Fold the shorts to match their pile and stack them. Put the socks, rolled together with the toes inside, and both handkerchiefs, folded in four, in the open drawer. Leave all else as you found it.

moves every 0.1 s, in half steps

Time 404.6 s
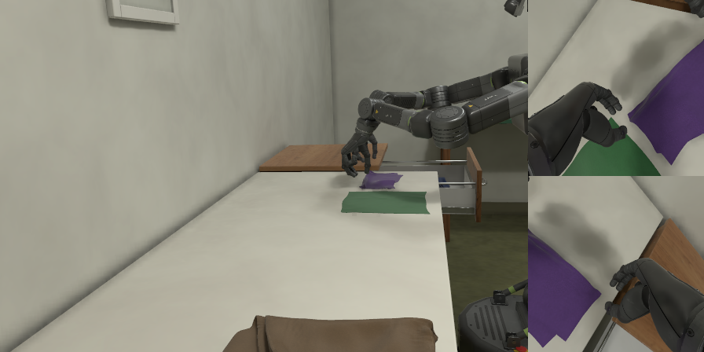C512 R594595745523597496404523513028t515525624i524568625m506569625r490540566l479539560e674548784 L575596683520597488581477447029t515475624i523432625m506431626r490460566l479461559e626553610

R523466509502478514500e531488537 L511466478509528511500
R527468505502480514500e530488535 L515468478507528511500
R529470503500482514500 L519472477507526509500
R528474501499482512500 L520474481507522509500
R526480501501486508500 L520480483505518507500e510492465
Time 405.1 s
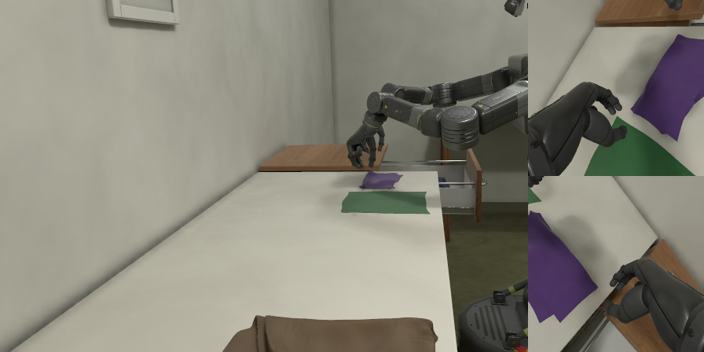C512 R600588747511599500401511496028t515525624i524568625m506569625r490540566l479539560e683546793 L579588678508599492569489428029t515475624i523432625m506431626r490460566l479461559e629552598

R518488500500492504500 L513488490502512504500
hold
hold
L502498500
R504498498t500501500i500499500m500498500 L506498499502498500500t500498501i500501501m500502500
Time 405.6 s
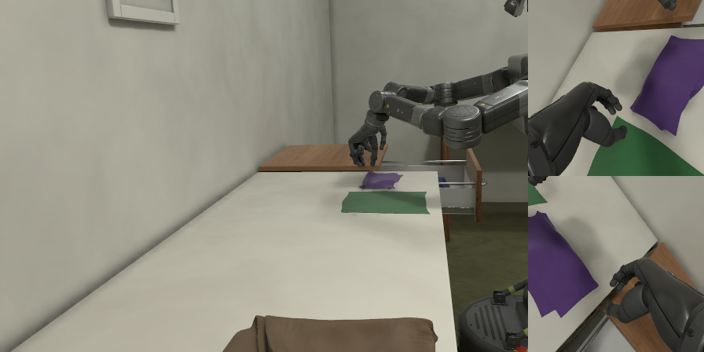C512 R602588747510600500401510494028t515525624i524568625m506568625r490540566l479539560e685546795 L580588678507599492566490426029t515475624i523432625m506431626r490460566l479461559e629551595

R513502488500504502500t500502500i500499500 L518502502502492502500t500498500i501500500m500502499
R524506479500508504500t501512497i499495499m500494498r500500498l500501498 L535506504502484504500t500493499i500503500m500504499r500499498l500500498
R529512472501510506500t500499500i500501500m500500501r500500499l500501500 L545512505503476506500t500499500i500502500m500501500r499500500l500501500
R531516470501512508500t500508498i500496499m500496498r500500498l500500499 L547518506505472505500r500500501l500500501
R531524470501514508500t499496502i501501501m500502501r500500501l500500501 L545524507505470505500r500500501
